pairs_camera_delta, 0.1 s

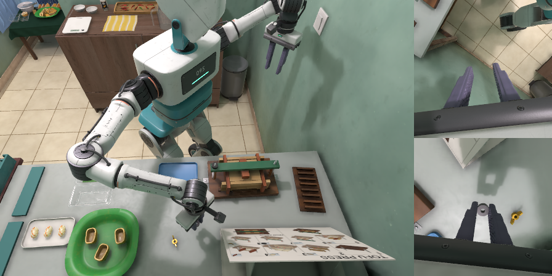R -37 303 834, -2 60 80, -65 60 -47, 22. L 274 -290 969, -2 59 80, -76 -53 38, 41. Base. Camera 1712, 2 -59 -80

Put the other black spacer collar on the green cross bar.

R: position x=+34 y=-34 z=-8 rotation rx=+0.1 ry=-0.2 rz=+0.1 grip=-22 | L: position x=+0 y=+0 z=+0 | base forward=+0 left=+0 turn_left=+0.0
